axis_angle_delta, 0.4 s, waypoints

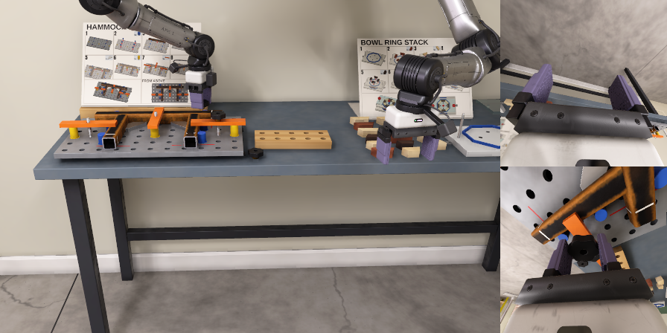R -114 -330 141, 0 0 -100, -85 53 0, 44. L 446 50 179, 0 0 -100, 0 -100 0, 94. Base. Camera 1278 -462 593, -88 18 -44, 20 98 0

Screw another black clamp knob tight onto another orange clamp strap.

right position: -4.0 -9.3 -0.2; rotation: 0.01 -0.01 1.00 5.0; gripper: 3.5
left position: 0.0 0.0 0.0
base: 0.0 0.0 0.0
